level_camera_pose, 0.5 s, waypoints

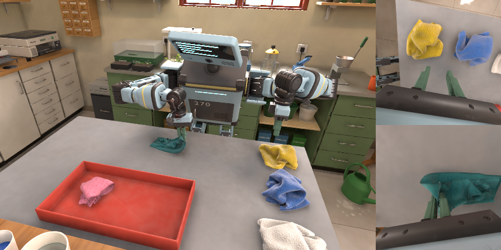R -13 604 917, 14 99 -5, -97 15 19, 7. L 371 482 804, 1 100 1, -29 1 -96, 40. Base. Camera 1476, 1 50 86, 100 -2 0
R497651479514599495403515519007 L593621451501600501471501404040 B500500500

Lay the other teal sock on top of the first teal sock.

R482647486554582478422558524005
